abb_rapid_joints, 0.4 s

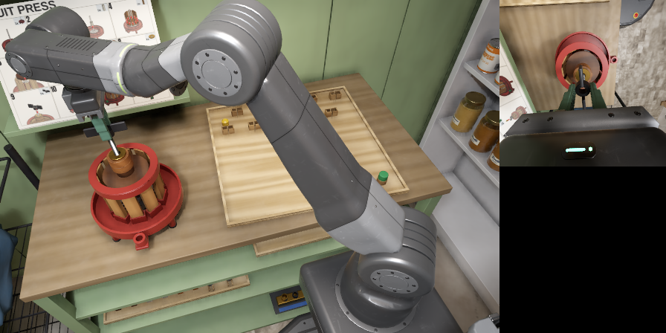R joints -54 46 46 0 88 -35, 489 474 311, 0 0 -100, -100 3 0, 27. Torso joints 544. Base. Camera -163 300 833, 64 -14 -75, -27 -96 -5
MoveAbsJ [-53.7,46.2,45.9,0.0,87.8,-34.7], vmax, fine, tool0;
g_MoveTo 27.2;
Set_torso [544.4];
Set_base [0.0,0.0,0.0];

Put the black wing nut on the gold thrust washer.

MoveAbsJ [-53.7,46.4,46.0,0.0,87.4,-34.6], vmax, fine, tool0;
g_MoveTo 0.0;
